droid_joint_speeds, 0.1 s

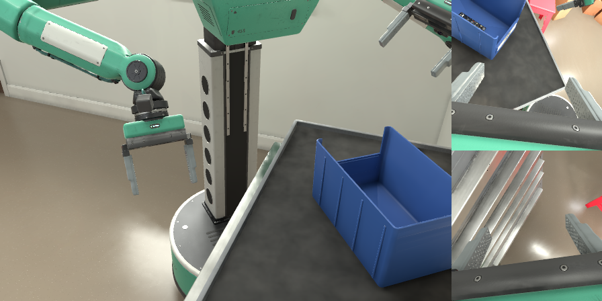R joints 96 83 -118 129 -138 55 69, 512 -410 129, 58 -5 -81, -10 -100 -1, 100. L joints 58 34 -38 108 -87 83 -10, 571 72 327, 6 -75 -66, -95 -25 19, 110. Torso joints 707. Camera 1185 -567 657, -77 32 -56, 39 92 -1

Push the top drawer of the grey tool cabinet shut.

done
